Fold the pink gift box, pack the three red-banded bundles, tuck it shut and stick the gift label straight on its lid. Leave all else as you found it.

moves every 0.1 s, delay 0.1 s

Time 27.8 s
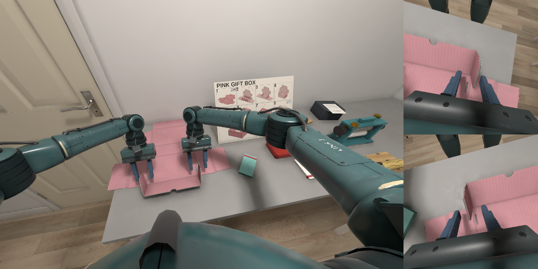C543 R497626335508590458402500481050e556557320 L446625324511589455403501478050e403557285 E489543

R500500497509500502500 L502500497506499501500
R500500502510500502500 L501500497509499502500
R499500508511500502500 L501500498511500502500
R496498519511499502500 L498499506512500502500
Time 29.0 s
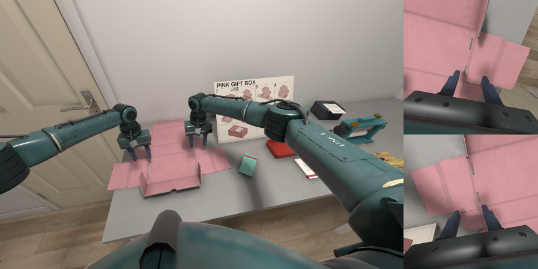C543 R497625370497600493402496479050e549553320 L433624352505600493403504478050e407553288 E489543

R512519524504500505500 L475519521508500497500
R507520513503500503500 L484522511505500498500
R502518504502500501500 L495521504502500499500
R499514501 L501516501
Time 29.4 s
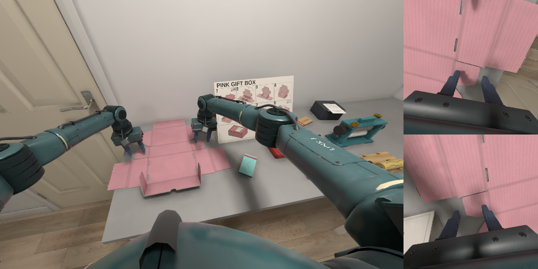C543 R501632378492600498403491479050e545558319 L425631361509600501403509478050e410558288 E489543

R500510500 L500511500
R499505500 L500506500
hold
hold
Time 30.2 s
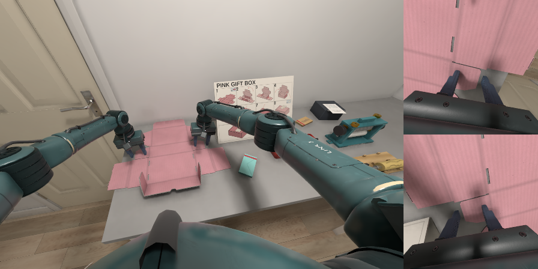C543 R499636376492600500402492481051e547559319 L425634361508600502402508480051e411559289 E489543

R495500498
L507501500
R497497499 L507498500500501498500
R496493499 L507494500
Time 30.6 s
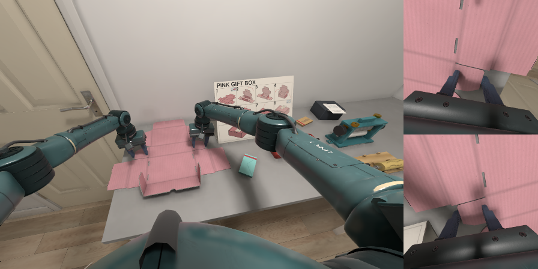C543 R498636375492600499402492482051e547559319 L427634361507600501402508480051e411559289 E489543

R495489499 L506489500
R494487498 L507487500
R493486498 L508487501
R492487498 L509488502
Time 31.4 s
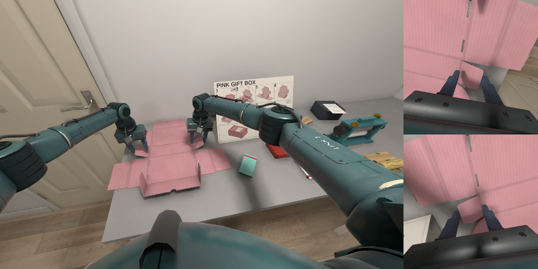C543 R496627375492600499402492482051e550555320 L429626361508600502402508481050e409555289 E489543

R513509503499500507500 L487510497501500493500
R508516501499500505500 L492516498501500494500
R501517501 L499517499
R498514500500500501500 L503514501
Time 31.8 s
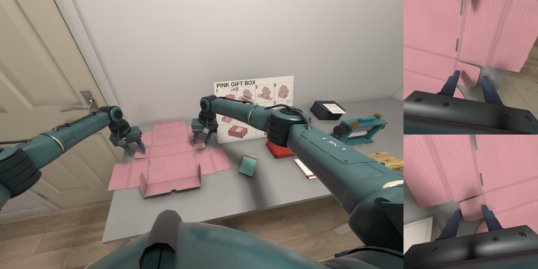C543 R500631375483599497403483482050e553558319 L425630360517598503404518481050e407559286 E489543

R494508499 L507508501e506500503
R492502499 L508501501
R493495499 L507494502
R494490499 L506491501
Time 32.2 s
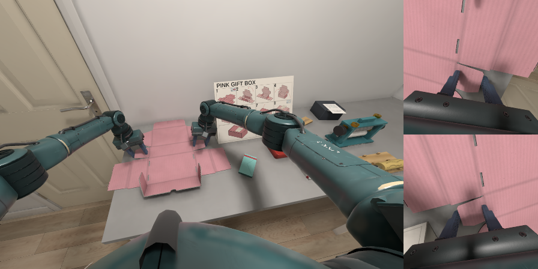C543 R498634375483599497403483482051e551559319 L427633361517598503404517480050e408559287 E489543

R491486498 L508486502
R489483497 L511484502
R486483497499500502500 L514483502500501498500
R484485496499500503500 L516485503500501497500
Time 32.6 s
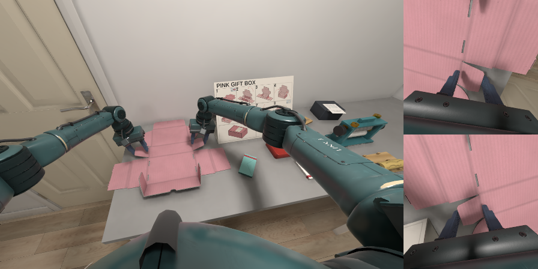C543 R495627374483599497403483482051e551556320 L430626361517598503403517481050e407556288 E489543

R480485496499500505500 L520486504501500495500
R478486496499500507500 L522487504502500493500
R477489496498500511500 L523490504502500489500
R477493496497500515500 L523494504502500485500
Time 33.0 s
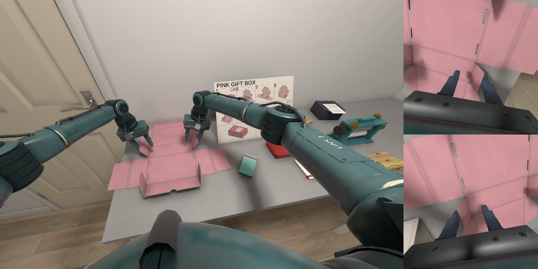C543 R486621373473596495405473482050e550555320 L439620363527596505406528481050e408555288 E489543

R478499496497500518500 L523499504503500482500
R478503497497500518500 L523504504504500482500
R480508497497500517500e498514496 L520509504504500483500
R482513498497500517500 L517513503503500483500
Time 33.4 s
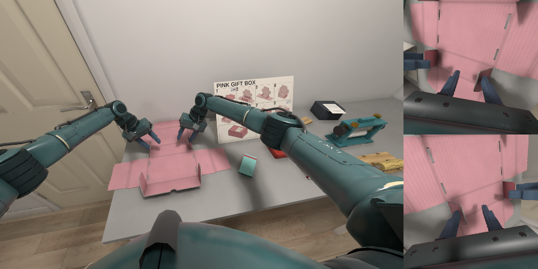C543 R477622371452587491414452484050e550561318 L448621365548587509414549483050e409562287 E489543

R488516499498500514500 L512516502502500486500
R493516500499500510500 L508516501502500490500
R497510500500500505500 L504510501501500495500
R499503500500500501500 L501502500500500499500
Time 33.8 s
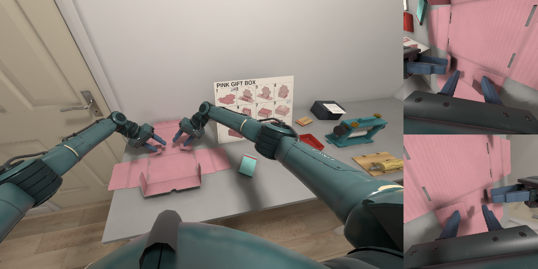C543 R473628370437577488424436486050e548567316 L452627365563577512425564485050e413567286 E489543

R504490501501500493500 L496490500499500507500
R509483501502500485500 L490483498497500515500e488479503
R515486501503500482500 L484485497497500519500e488475504
R519494502503500482500 L481493496496500519500
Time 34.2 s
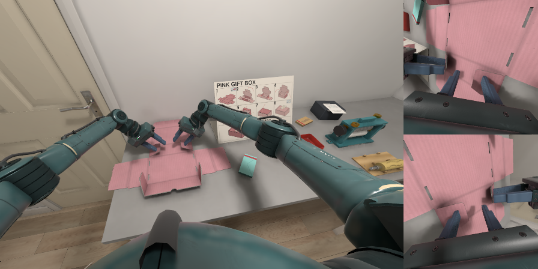C543 R475624371448585490416447484050e549561318 L450623365552585510417553484050e409561287 E489543

R520499504503500481500 L480499497496500518500
R518501504503500481500 L482502498497500518500
R515506504503500481500 L484506498497500518500
R513510504504500481500 L486508499496500519500
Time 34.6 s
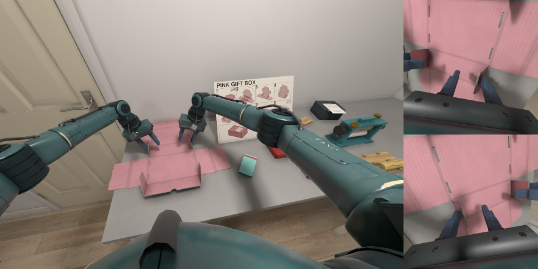C543 R483623372473596495405473482050e545555319 L442622364527596505406528481050e411555289 E489543

R512512505504500482500 L487511500496500519500
R512511504503500483500 L487510500497500517500
R507506503502500489500 L492506500498500511500
R502501501
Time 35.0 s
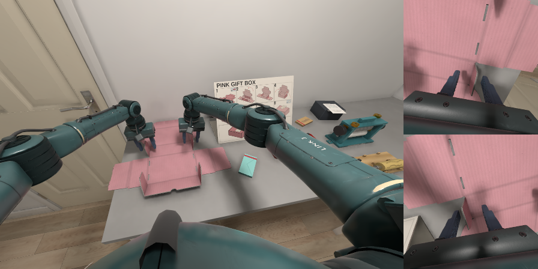C543 R488628374499600500402499482050e535555317 L436626363502600500402502480050e418554293 E489543

L500500500
hold
R500500500500500500460
R500500500500500500460
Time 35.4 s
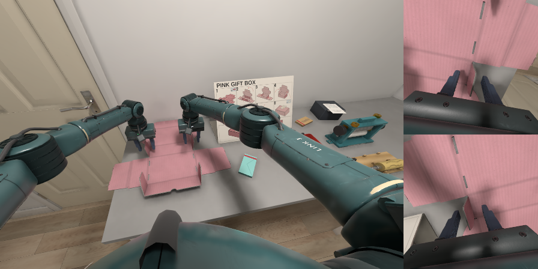C543 R489628374500600500402500482050e535555317 L436627363500600500402500480050e418554293 E489543

R500500500500500500460
R500500500500500500461
hold
hold
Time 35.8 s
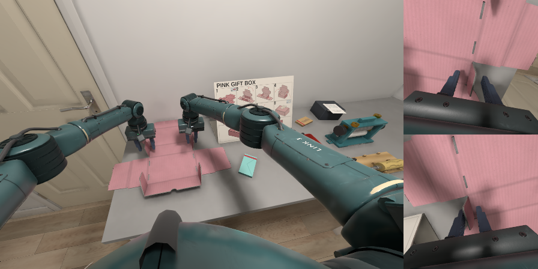C543 R489627374500600500402500482016e535555317 L436627363500600500402500480050e418554293 E489543

hold
hold
R500500500501500500500
R501500498505501501500 L500499498
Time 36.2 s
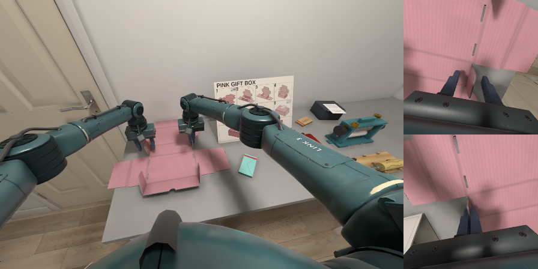C543 R489627374500600500402500482002e536554317 L436627363500600500402500480050e418554293 E489543

R501499497509501502500e535493508 L500498497501500500500
R502499495513500503500 L500497497
R502498494516500503500 L501497497
R503499492518500503500 L500498496501500500500
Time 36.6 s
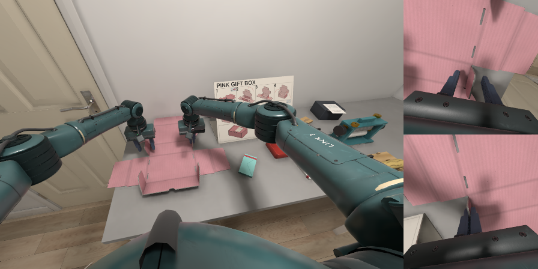C543 R489626373497599516402500482002e551551321 L436626362500600501402500480050e415554292 E489543

R503499492518500503500 L500498496
R502500493518500503500 L500498497
R502501494518500502500 L500497497
R502501494516500502500 L500498498500501500500
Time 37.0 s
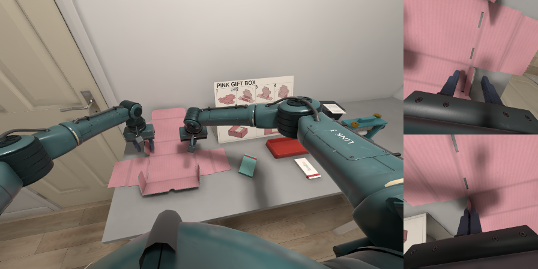C543 R490625370492589545402500483002e561550321 L436624361500600502402501480050e412553291 E489543

R501502495514500502500
R501502497509500501500
hold
hold
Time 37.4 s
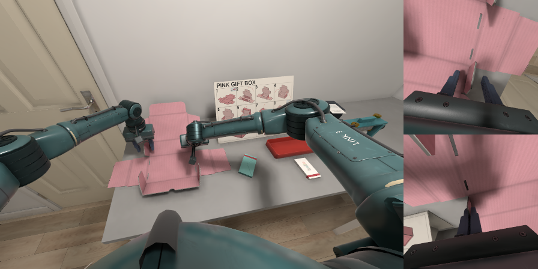C543 R490624368490582557402500482002e564551321 L436624360500600502402501481050e411553291 E489543

L500501500500500500460
L500501500500500500460
L500500500500500500460
L500500501500500500462
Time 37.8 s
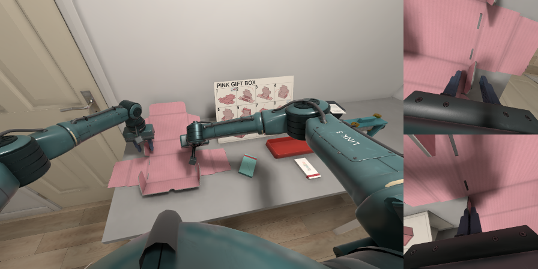C543 R490624368490582556402500482002e564551321 L436624360500600502402501481034e411553291 E489543

hold
hold
hold
hold
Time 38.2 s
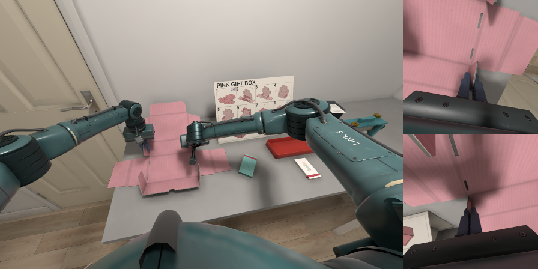C543 R489624368489582556402499482002e564551321 L437624360501600502402501482003e412553291 E489543

L497500500500499501500
hold
hold
R502502501500500499540
R502502501500500499540
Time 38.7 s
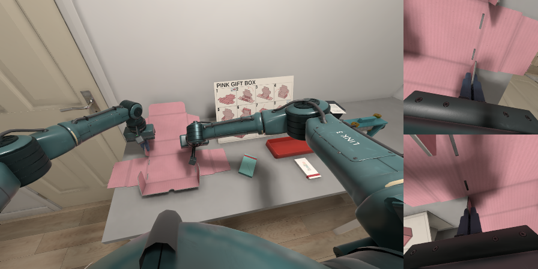C543 R490624368489582556402499482007e564551321 L437624360501600501402501481002e412553291 E489543

R500500501501501500540
R500498500501501500534
R500496497
R501491494
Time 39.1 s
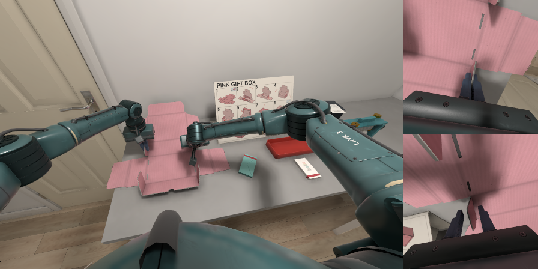C543 R490623367489582557402500482048e565551321 L436624360500600501402500481002e412553291 E489543

R503479486
R504469477500498498500e511478502 L500500500502500500500
R502473471501489492500 L500500499506500501500e486495493
R498484467502479485500 L500499497511500502500
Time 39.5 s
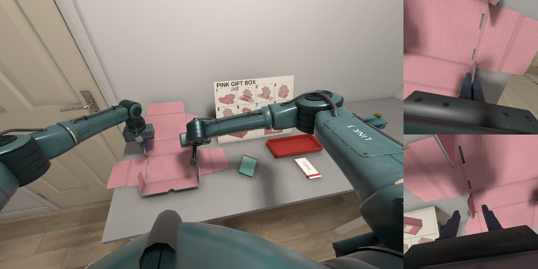C543 R491613359489582557403504476050e568543321 L436624360500600504402500481002e410552290 E489543

R496490466502473482500 L500499496513500502500
R496492466502472481500 L501500495512500502500
R496492466502471480500 L501500495512500502500
R496492466503471480500 L501500495512500502500
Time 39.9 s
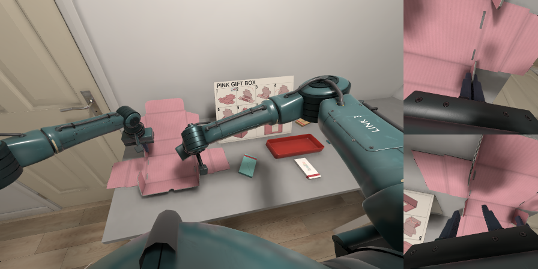C543 R489609344489583555425530441050e565536322 L437624358496598522402500481002e400551285 E489543

R496494467503471480500e483481501 L501500495512500502500
R496497467503472481500e478480500 L501500495512500503500
R496500467504472481500 L501500495513500503500
R496502467505472481500 L501501495513500502500
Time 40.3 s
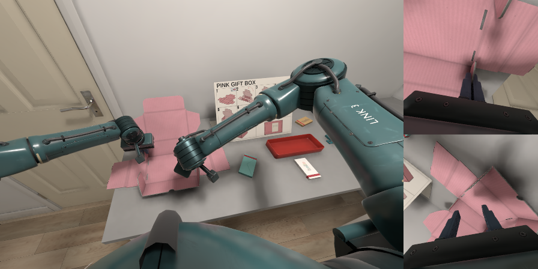C543 R487608330489582556468550420050e557528322 L437623356492592539402500481002e395551280 E489543

R496503467505472480500 L501501495512500502500
R496505468505474481500 L501501495511500502500
R498519473503482488500e471504497 L501500497507500501500
R501535480501491494500
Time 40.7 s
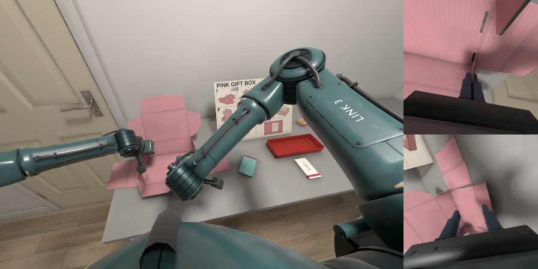C543 R486611316489581558511559420050e544526321 L438623354490585552402500481002e391553277 E489543

R501542493
R499540504
R498529511501500501500
R497517515
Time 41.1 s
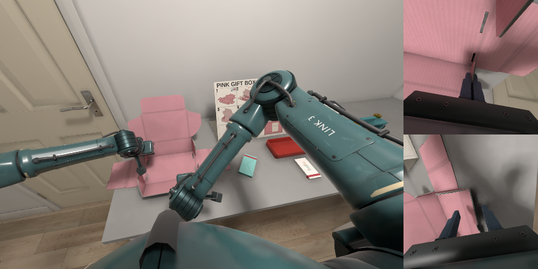C543 R485627316489580559514560421050e540538321 L438623354490585551402500481002e391553277 E489543

R496505520502500501500
R496499523
R497497516501500500500
R499498506
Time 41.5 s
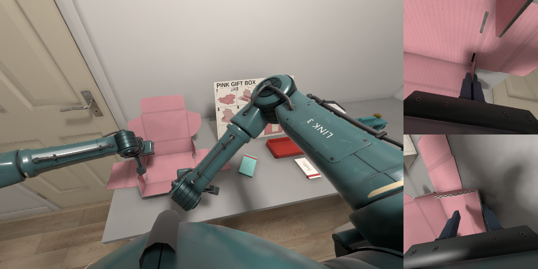C543 R484628324489579560514561422050e542538321 L437623354490585552402501480002e391553277 E489543

hold
hold
R500500501500500500460
R500500501500500500460
R500500501501500500460
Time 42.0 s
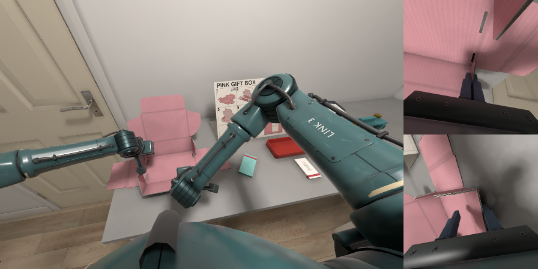C543 R484628324489579560514561422042e542537321 L437623354490585552402501480002e391553277 E489543

R499500500501500500463
hold
hold
hold
